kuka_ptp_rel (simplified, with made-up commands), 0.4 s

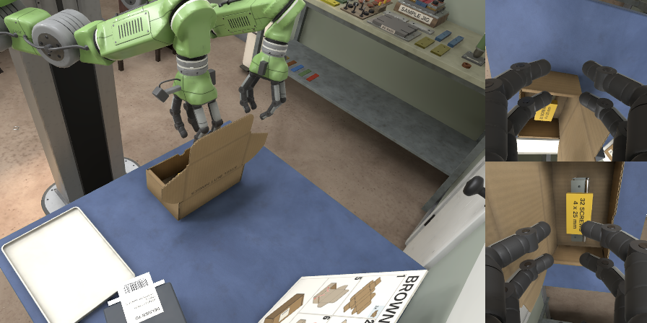R joints -26 1 83 39 55 -148 -95, 533 -2 185, 18 0 -98, -98 2 -18, 29, tips 19 -22 146, 18 22 146, -18 22 147, -18 -22 146. L joints 9 -11 87 43 75 -149 -110, 532 215 155, 12 -21 -97, 97 22 8, 30, tips 18 23 147, 18 -23 147, -18 -23 146, -18 23 147. Torso joints 718. Base. Camera 954 -403 700, -41 58 -71, 71 69 16

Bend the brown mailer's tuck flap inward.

R: PTP_REL {A1 -0.31, A2 7.59, A3 4.32, A4 -4.38, A5 -0.06, A6 -3.88, A7 1.43}
R: GRIP(23.5)
R: SET_thumb({thumb_x 0.0, thumb_y 1.9, thumb_z 0.5})
R: SET_index({index_x 0.0, index_y -1.0, index_z 0.1})
R: SET_middle({middle_x 0.0, middle_y 0.5, middle_z 0.1})
R: SET_ring({ring_x 0.0, ring_y 0.4, ring_z 0.1})
L: PTP_REL {A1 -0.01, A2 -0.10, A3 0.10, A4 0.04, A5 0.02, A6 -0.03, A7 0.04}
L: GRIP(30.0)
